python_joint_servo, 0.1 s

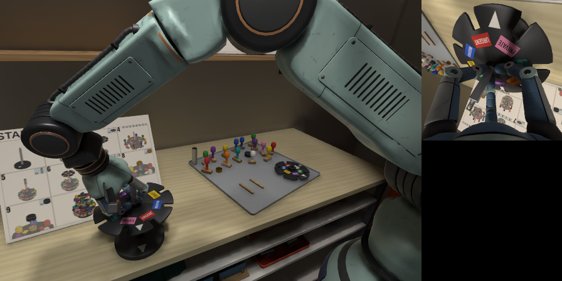R joints -45 45 77 -29 70 11, 456 325 142, 15 -42 -89, 68 70 -22, 17, tips 0 -16 143, 14 7 142, -17 7 144. Torso joints 308. Base. Camera 21 451 493, 69 -60 -41, -65 -76 3
arm.servo_j([-0.792, 0.781, 1.340, -0.514, 1.222, 0.196])
arm.gripper.move(0.017)
arm.move_thumb(0.000, -0.016, 0.143)
arm.move_index(0.014, 0.007, 0.142)
arm.move_middle(-0.017, 0.007, 0.144)
torso.move(0.308)
base.move(0.000, 0.000, 0.000)

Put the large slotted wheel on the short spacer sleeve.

arm.servo_j([-0.791, 0.779, 1.335, -0.524, 1.245, 0.192])
arm.gripper.move(0.003)
arm.move_thumb(0.000, -0.014, 0.142)
arm.move_index(0.008, 0.005, 0.140)
arm.move_middle(-0.006, 0.003, 0.139)
